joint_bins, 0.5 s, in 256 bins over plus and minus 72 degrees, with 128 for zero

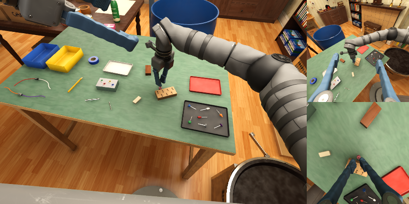R joints 80 10 -85 70 -135 106 -27, 607 7 60, 4 3 -100, 80 -60 1, 12. L joints 79 52 -32 139 -123 101 -9, 418 108 427, 56 -60 -56, -81 -55 -22, 124. Camera 94 5 578, 60 4 -80, 7 -100 0

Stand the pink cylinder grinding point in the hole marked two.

131 103 113 82 133 140 99 25 128 128 128 128 128 128 128 255
